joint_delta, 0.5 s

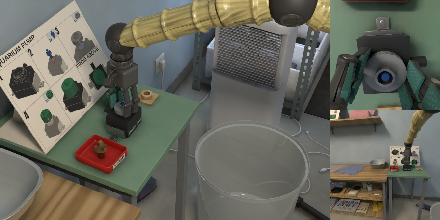R joints 113 -13 -23 58 30 -61 112, 979 -207 86, 0 0 -100, 81 -59 0, 53. Torso joints 602. Camera 646 1039 1109, 13 -77 -63, -98 -18 1

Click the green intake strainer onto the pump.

R499499496499504499518519
